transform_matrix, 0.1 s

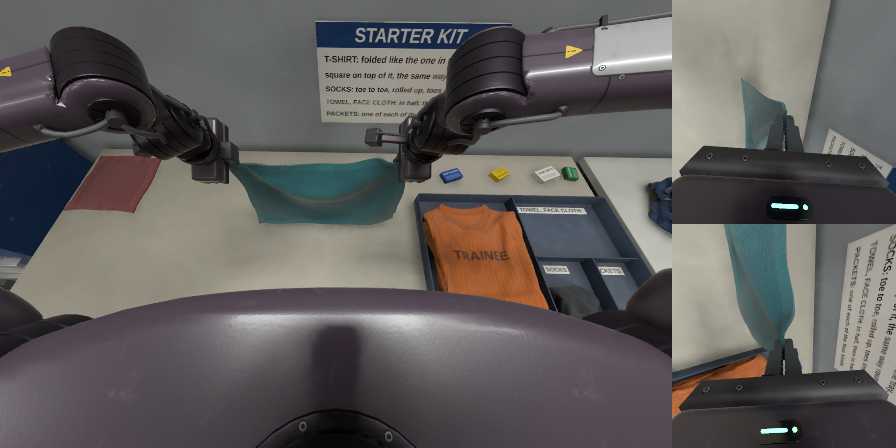R 475 -144 319, 48 3 -88, 88 0 48, 3. L 473 236 318, 48 2 -88, 88 -1 48, 3. Base. Head 0 63. Camera 119 1 716, 45 0 -89, 0 -100 0
right matrix: -0.009 0.879 0.476 0.475 1.000 -0.004 0.026 -0.144 0.025 0.476 -0.879 0.319; gripper: 0.003
left matrix: -0.002 0.877 0.481 0.473 1.000 -0.009 0.021 0.236 0.023 0.481 -0.877 0.318; gripper: 0.003
base: 0.000 0.000 0.000
head: -0.001 1.100

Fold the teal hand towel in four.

right matrix: -0.008 0.879 0.477 0.475 1.000 -0.005 0.025 -0.144 0.024 0.477 -0.878 0.319; gripper: 0.000
left matrix: -0.002 0.876 0.482 0.473 1.000 -0.010 0.021 0.236 0.023 0.482 -0.876 0.319; gripper: 0.000
head: 0.001 1.099
